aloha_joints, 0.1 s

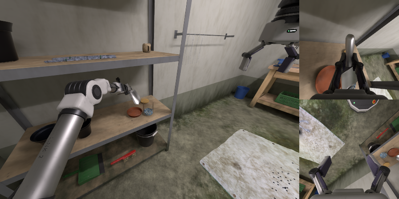R joints 150 0 37 0 -113 0, 564 -247 531, 0 0 -100, 0 100 0, 96. L joints 121 14 57 -78 3 -76, 886 410 246, 90 9 -43, 33 -78 53, 16. Torso joints 411. Camera 143 25 617, 83 23 -50, 26 -97 0
[2.117, 0.251, 0.993, -1.353, 0.055, -1.334, 0.17, 2.620, 0.000, 0.644, 0.000, -1.973, 0.000, 1.00, 0.411]

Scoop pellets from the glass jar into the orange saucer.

[2.115, 0.221, 0.968, -1.349, -0.001, -1.333, 0.00, 2.620, 0.000, 0.645, 0.000, -1.973, 0.000, 1.00, 0.411]
